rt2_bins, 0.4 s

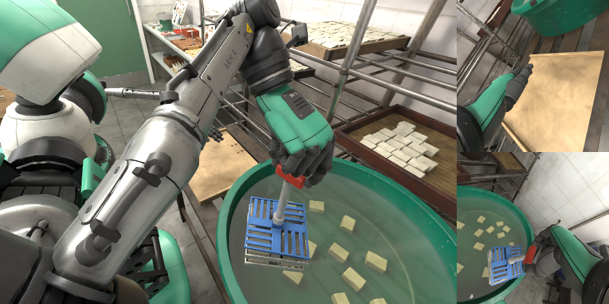R 441 -328 1145, 0 0 -100, 33 -95 0, 30, tips 15 15 125, 14 75 125, 6 45 63, -11 43 56, -22 42 51. L 441 236 806, 0 2 -100, -81 58 1, 30, tips 55 -104 75, 27 -143 97, 4 -153 102, -18 -144 97, -39 -120 88. Base. Camera 246 -498 1390, 32 68 -66, 91 -42 0

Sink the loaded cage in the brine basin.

0 128 128 128 128 128 128 216 128 128 128 128 128 128 128 128 128 128 128 128 128 128 128 128 128 128 128 128 128 175 128 128 128 128 128 128 128 128 128 128 128 128 128 128 128 130 113 128
